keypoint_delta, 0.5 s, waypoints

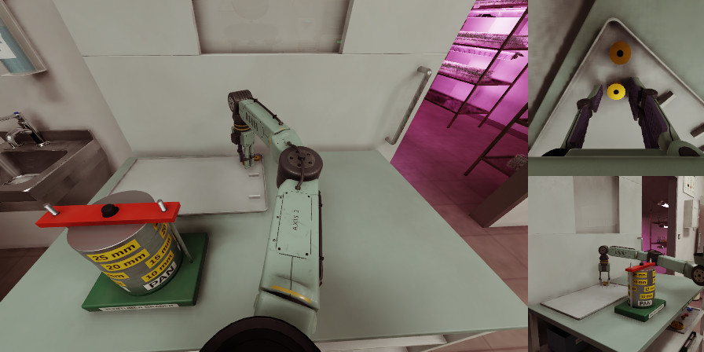R -80 463 655, 0 100 0, 66 0 -75, 44. Base. Head -3 40. Camera 489, 0 64 77, 100 0 0

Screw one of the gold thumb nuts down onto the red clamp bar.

R500500500526501470474501530 E499500
